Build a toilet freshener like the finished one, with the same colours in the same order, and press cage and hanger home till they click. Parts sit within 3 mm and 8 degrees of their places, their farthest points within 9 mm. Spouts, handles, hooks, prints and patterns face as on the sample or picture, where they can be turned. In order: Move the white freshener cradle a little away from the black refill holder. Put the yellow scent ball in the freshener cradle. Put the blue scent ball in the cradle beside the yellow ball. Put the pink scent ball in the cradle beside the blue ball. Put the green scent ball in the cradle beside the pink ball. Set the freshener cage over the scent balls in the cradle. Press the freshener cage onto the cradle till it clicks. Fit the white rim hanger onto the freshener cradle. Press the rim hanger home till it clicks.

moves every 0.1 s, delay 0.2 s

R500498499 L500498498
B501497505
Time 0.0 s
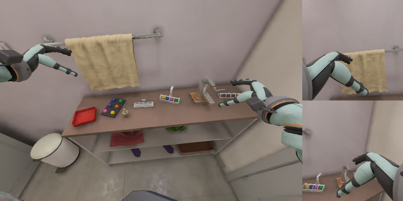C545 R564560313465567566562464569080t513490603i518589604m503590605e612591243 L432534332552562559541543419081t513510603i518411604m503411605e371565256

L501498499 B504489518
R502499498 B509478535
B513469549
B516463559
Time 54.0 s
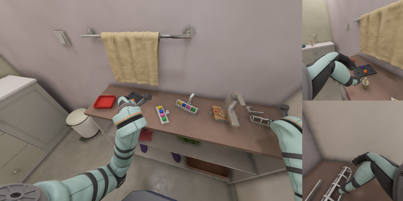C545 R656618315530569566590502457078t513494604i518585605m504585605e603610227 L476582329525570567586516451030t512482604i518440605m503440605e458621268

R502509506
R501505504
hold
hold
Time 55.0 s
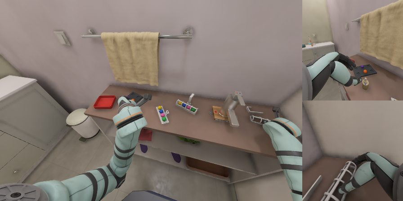C545 R658625318530569566590502457075t513496605i518583605m504584605e604609229 L476582330525570567586516451030t512482604i518440605m503440605e458621268

Rt500505500i500495500m500495500
Rt500505500i500495500m500495500
Rt499500500i500500501m500499500
Rt500506500i500497500m500499500
Rt501512501i500493501m500498500
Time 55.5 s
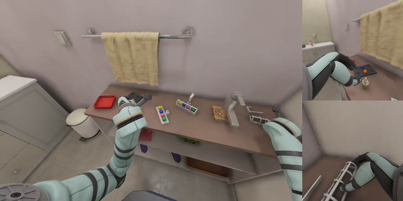C545 R658625318530569566590502457065t513500604i518578605m504578605e604609229 L476582330525570567586516451030t512482604i518440605m503440605e458621267

Rt501517500i500490500m500496500
Rm500495500
Ri500490500m500494500
hold
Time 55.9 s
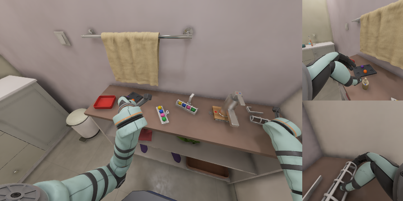C545 R658625318530569566590502457063t513502604i518578605m504578605e604609229 L476582330525570567586516451030t512482604i518440605m503440605e458621267

hold
R499491499
R499483500
R497475500500499500500
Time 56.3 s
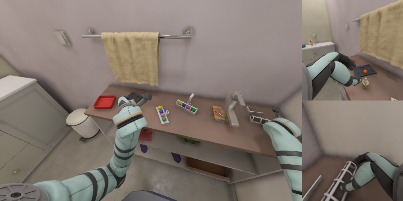C545 R658625318530569566590502457063t513502604i518577605m504577605e604609229 L476582330525570567586516451030t512482604i518440605m503440605e458621267

R495467500500497500500
R491457502500495500500e505493507
R487450503500493500500e506491510
R484447504500492500500e504490513
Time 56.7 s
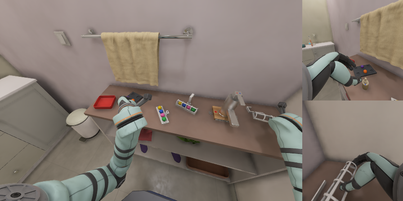C545 R656612319528569567592502460063t513502604i518577605m504577605e605607231 L476582329525570567586516451030t512482604i518440605m503440605e458621267

R482448504500491500500e503489516
R477450505500489500500e501489517
R472454507500487500500e499490518
R466459508500485500500e496491518
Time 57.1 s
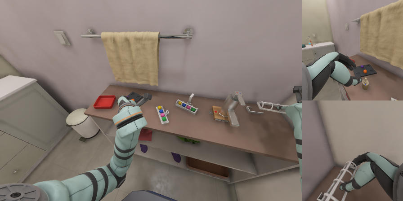C545 R650593321520569570596502470063t513502604i518577605m504577605e606603235 L476582329525570567586516451030t512482604i518440605m503440605e458621267

R460465509500483500500e494493517
R458471510500481500500
R458477510500481500500
R457483510501481500500
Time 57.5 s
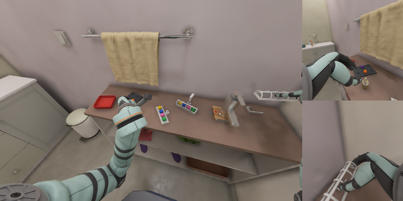C545 R633574325501569573600502496063t513502604i518577605m504577605e603599245 L476582329525570567586516451030t512482604i518440605m503440605e458621267

R458488510501481500500e494497509
R459491510500481500500e496497508
R458494510500481500500e495498508
R459498510500481501500
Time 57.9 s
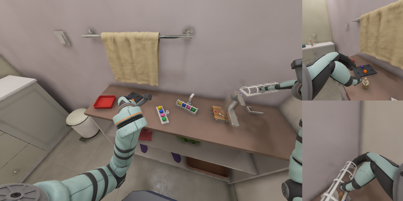C545 R616568329484569571598501521063t513502604i518577605m504577605e601598249 L476582329525570567586516451030t512482604i518440605m503440605e458621267

R459501510500481501500
R460503510500481500500
R460504510500480500500
R460506510500480500500
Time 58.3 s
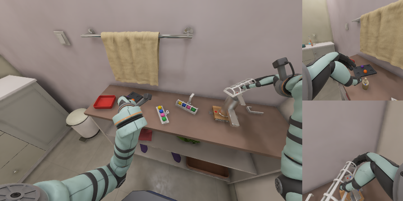C545 R595568334462569562586501551063t513502604i518577605m504577605e597598252 L476582329525570567586516451030t512482604i518440605m503440605e458621267

R460509510500481501500
R461511510500481501500
R461513510500481500500
R461515510500482500500
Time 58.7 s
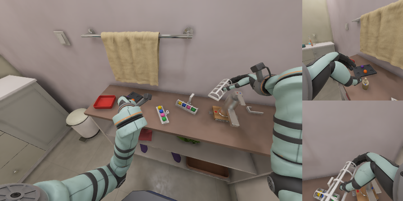C545 R579571338447569550570501572063t513502604i518577605m504577605e594599254 L476582329525570567586516451030t512482604i518440605m503440605e458621267

R460516510500481501500
R460517510501481500500
R459519510501481500500
R458523510500482500500e479503507
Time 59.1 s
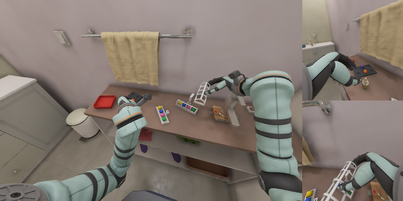C545 R562578342435569532546502589063t513502604i518577605m504577605e589600256 L476582329525570567586516451030t512482604i518440605m503440605e458621267

R458527511500482500500e476503508
R458530511500482500500e479501508
R458532510500482500500e489496509
R458531510500482500500e494490511
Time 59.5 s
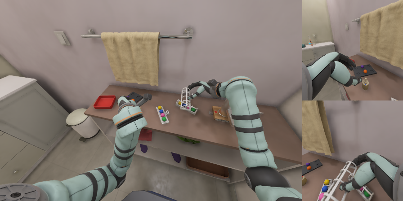C545 R543588347429569513519501598063t513502604i518577605m504577605e581602259 L476582329525570567586516451030t512482604i518440605m503440605e458621267

R461530510500484500500e491487514
R465528509500486500500e490486515
R470525507500487500500e490484515
R477521505500490500500e490486513
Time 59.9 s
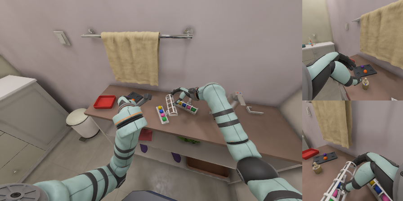C545 R525603351428569493492501600063t513502604i518577605m504577605e576598264 L476582329525570567586516451030t512482604i518440605m503440605e458621267

R485517504500494500500e489490509
R492513501500497500500
R497509499
R500505499
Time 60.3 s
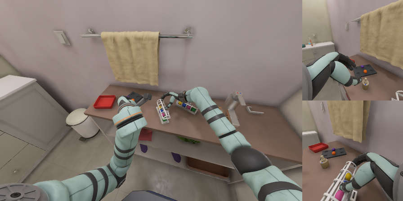C545 R514613353430569482476501597063t513502604i518577605m504577605e572593269 L476582329525570567586516451030t512482604i518440605m503440605e459621267

hold
hold
hold
hold
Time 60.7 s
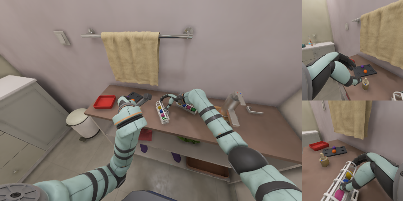C545 R513616354430569481476501597063t513502604i518577605m504577605e571593269 L476582329525570567586516451030t512482604i518440605m503440605e458621267

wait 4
R501498498
Rt502515501m499495500
hold
hold
hold
R500501500501500499500
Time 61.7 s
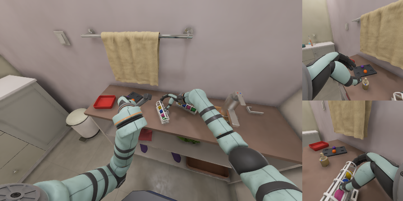C545 R514616354430569481476501597063t514501605i517577605m504577605e571593269 L476582329525570567586516451030t512482604i518440605m503440605e458621267

R500505501501499497500
R499507500t500515500
R499508499
R500506499
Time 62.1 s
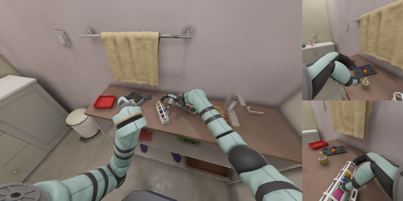C545 R514618354432571481475501597063t514501605i517577605m503577605e570593269 L476582329525570567586516451030t512482604i518440605m503440605e458621267

R500504499
R500503498
R500502498501501500500
R500501499t499515500i501491501
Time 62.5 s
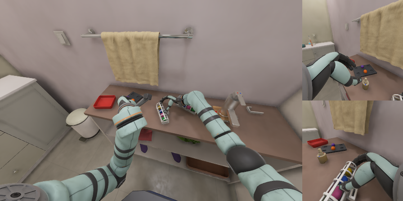C545 R513620354432571481475501597063t514501605i517577605m504577605e569593269 L476582329525570567586516451030t512482604i518440605m503440605e458621267

R500501499
hold
hold
hold
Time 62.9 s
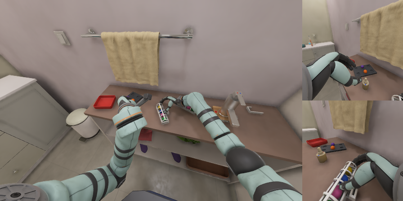C545 R513622354432571482476501597063t514502605i518578605m504577605e569594269 L476582329525570567586516451030t512482604i518440605m503440605e458621267

hold
hold
hold
Rt497514500
